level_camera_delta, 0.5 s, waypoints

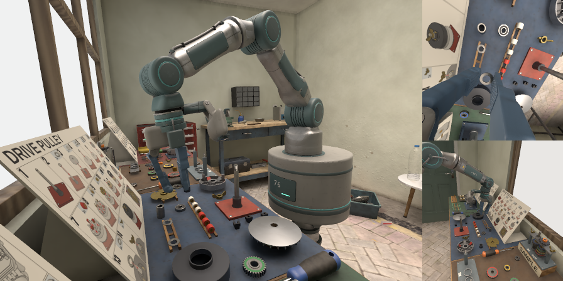R -78 179 463, 10 99 4, 92 -11 37, 24. Base. Camera 300, -1 16 99, 100 5 0

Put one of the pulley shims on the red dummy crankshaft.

R614456558501497499493 B500500500
